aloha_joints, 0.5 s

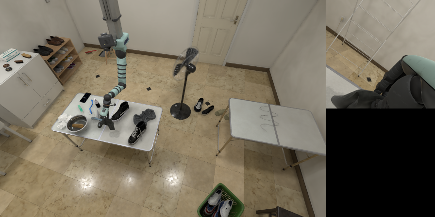R joints 3 16 102 -4 -69 2, 595 -7 193, 20 -1 -98, 98 -2 20, 4, tips 15 36 125, 21 55 126, 5 56 125, -12 43 56, -28 40 51. Torso joints 264. Base. Camera 1321 748 1563, -59 -12 -80, -22 98 1
[0.054, 0.273, 1.777, -0.068, -1.203, 0.041, 0.04, 0.015, 0.036, 0.125, 0.021, 0.055, 0.126, 0.005, 0.056, 0.125, -0.012, 0.043, 0.056, -0.028, 0.040, 0.051, 0.264, 0.000, 0.000, 0.000]

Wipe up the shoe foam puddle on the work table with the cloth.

[-0.074, 0.411, 1.412, 0.059, -0.966, -0.018, 0.00, 0.019, 0.072, 0.106, 0.019, 0.035, 0.117, 0.005, 0.040, 0.116, -0.012, 0.042, 0.056, -0.027, 0.040, 0.051, 0.264, 0.000, 0.000, 0.000]
